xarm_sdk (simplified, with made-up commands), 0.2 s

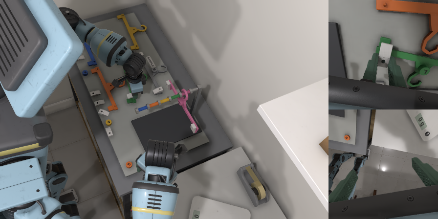R 376 -301 1080, 0 1 -100, 43 -91 -1, 110. L 501 163 843, 0 1 -100, 15 99 1, 20. Base. Camera 188 -583 2072, 28 43 -86, 90 -42 8
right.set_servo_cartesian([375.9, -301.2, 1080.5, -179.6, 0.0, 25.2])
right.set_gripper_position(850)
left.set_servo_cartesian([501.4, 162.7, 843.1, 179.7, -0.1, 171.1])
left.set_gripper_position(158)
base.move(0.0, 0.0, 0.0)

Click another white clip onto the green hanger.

right.set_servo_cartesian([376.0, -301.2, 1080.5, -179.6, 0.0, 25.2])
left.set_servo_cartesian([499.4, 161.3, 828.5, 179.8, 0.3, 171.1])
left.set_gripper_position(0)
base.move(0.0, 0.1, 0.0)
